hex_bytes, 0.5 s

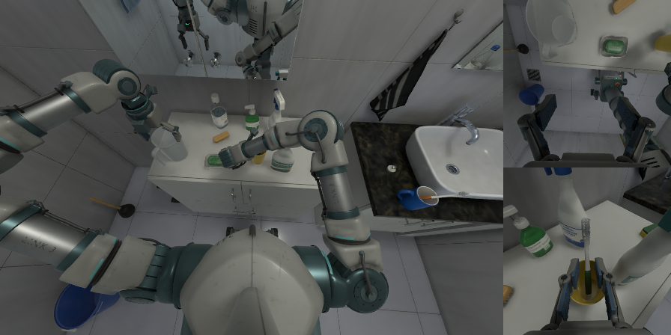R 42 641 444, 55 54 63, 75 0 -66, 27. L -297 464 343, 0 100 0, 100 0 -2, 96. Base. Camera 1624, 0 89 45, 100 0 0

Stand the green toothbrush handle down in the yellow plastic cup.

8057F36E77FB7FE7F9A0E800800800800800800000800800800
